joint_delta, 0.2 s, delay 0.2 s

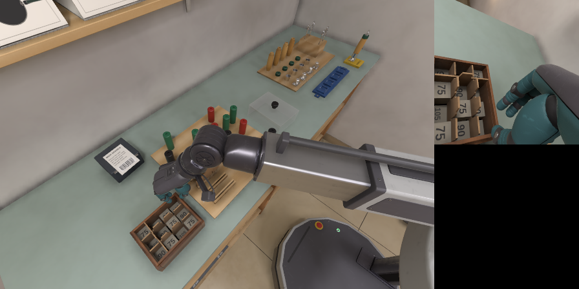R joints -29 93 162 13 -60 -24, 666 403 1002, -1 -4 -100, 65 76 -3, 20, tips 15 30 122, 24 65 123, 6 65 123, -9 32 79, -18 32 70. Torso joints 676. Base. Camera 438 480 1538, 39 -43 -81, -74 -67 0

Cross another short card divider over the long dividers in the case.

R522500467402528672501t500500500i500501500m500500500r500499499l500500500 B500500500
